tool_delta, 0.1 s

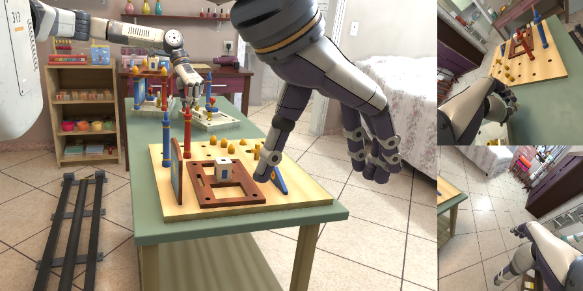R 109 152 325, 0 100 0, 97 0 26, 96, tips 15 -12 123, 21 106 124, 4 106 125, -13 107 122, -28 104 102. L -92 324 1146, -1 100 0, -67 0 75, 5, tips 15 -36 124, 24 -56 125, 6 -56 125, -10 -41 61, -22 -40 56. Base. Camera 439, 2 38 93, 100 -5 0

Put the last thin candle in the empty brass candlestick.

R500500500 L446516493500500486495t501495499i499502499m500502499r500500500l500500500 B500500500
